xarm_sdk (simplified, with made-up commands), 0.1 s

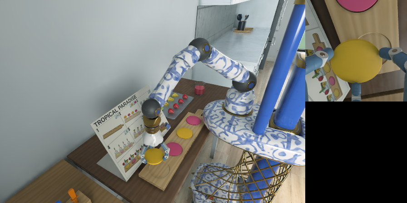R 312 487 80, 0 1 -100, -70 71 0, 83, tips 0 -50 146, 44 26 146, -41 24 147. Base. Camera 2 929 691, 48 -71 -52, -84 -54 -4
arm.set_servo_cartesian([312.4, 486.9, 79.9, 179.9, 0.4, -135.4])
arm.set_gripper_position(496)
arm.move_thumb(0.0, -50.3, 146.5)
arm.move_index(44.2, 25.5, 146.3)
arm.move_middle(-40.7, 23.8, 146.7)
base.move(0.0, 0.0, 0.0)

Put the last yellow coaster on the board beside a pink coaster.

arm.set_servo_cartesian([302.8, 490.0, 69.6, 179.9, 0.4, -135.4])
arm.set_gripper_position(409)
arm.move_thumb(0.0, -43.5, 145.8)
arm.move_index(34.7, 20.0, 145.4)
arm.move_middle(-32.4, 19.0, 145.8)
